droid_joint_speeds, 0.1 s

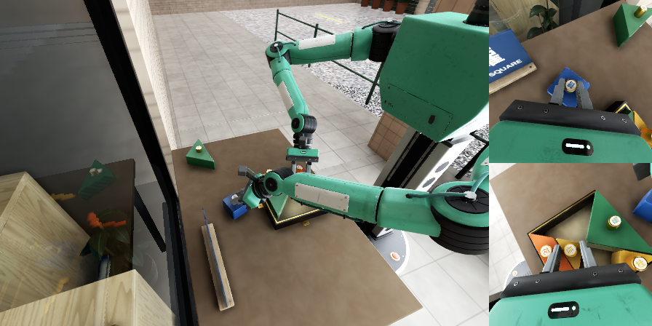R joints 76 39 -109 117 -136 34 34, 499 -26 80, 28 58 -76, 90 -44 -1, 38. L joints 75 17 -103 73 -121 30 31, 745 -43 70, 49 -48 -73, -69 -72 0, 24. Torso joints 695. Base. Camera 881 412 682, -25 -68 -68, -94 35 0

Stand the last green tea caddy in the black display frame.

[0.31, 0.22, -0.04, 0.11, 0.43, -0.05, -0.25, 0.65, 0.05, 0.03, 0.02, 0.09, 0.01, 0.06, 0.02, 1.00, 0.000, 0.000, 0.000, 0.00]
